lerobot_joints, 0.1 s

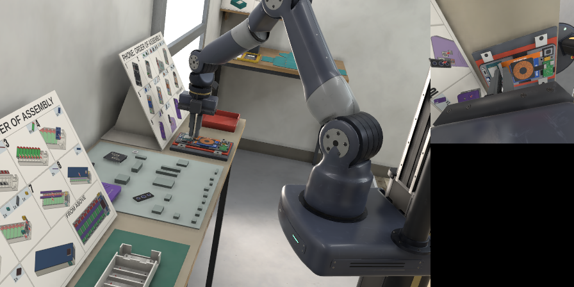R joints 57 48 78 0 54 54, 339 -422 36, 0 0 -100, -94 35 0, 6. Torso joints 525. Base. Camera 589 927 584, -21 -90 -39, -98 17 14
{"j1.pos": 56.6, "j2.pos": 48.0, "j3.pos": 78.2, "j4.pos": 0.2, "j5.pos": 53.6, "j6.pos": 53.6, "grip.pos": 6, "t1.pos": 524.9, "forward.pos": 0.0, "left.pos": 0.0, "turn_left.pos": 0.0}

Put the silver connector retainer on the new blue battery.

{"j1.pos": 56.6, "j2.pos": 48.3, "j3.pos": 78.0, "j4.pos": 0.2, "j5.pos": 53.4, "j6.pos": 53.6, "grip.pos": 6, "t1.pos": 524.9, "forward.pos": 0.0, "left.pos": 0.0, "turn_left.pos": 0.0}
